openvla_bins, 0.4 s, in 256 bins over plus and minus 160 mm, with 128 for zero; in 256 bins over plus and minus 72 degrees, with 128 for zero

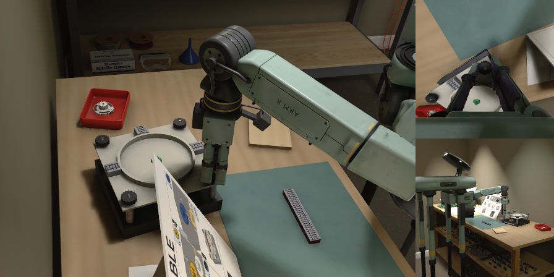R 14 57 883, -7 77 63, -13 62 -78, 24. Base. Camera 703, 7 -77 -63

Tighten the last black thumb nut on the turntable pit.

128 128 128 129 119 121 82 128 128 128
